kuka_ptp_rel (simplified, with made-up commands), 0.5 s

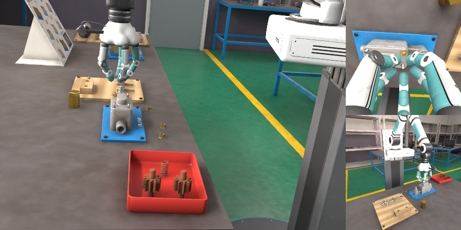R joints -13 38 103 0 38 140, 581 117 134, 0 0 -100, -61 -79 0, 23, tips 0 -20 146, 19 -6 147, 12 16 147, -10 15 146, -19 -6 146. Torso joints 715. Camera 346 1198 441, 6 -94 -35, -99 -10 9

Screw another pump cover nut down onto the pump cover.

PTP_REL {A1 -2.15, A2 -4.23, A3 11.23, A4 -0.11, A5 -7.00, A6 -51.01}
GRIP(26.1)
SET_ring({ring_x -0.8, ring_y 0.6, ring_z 0.0})
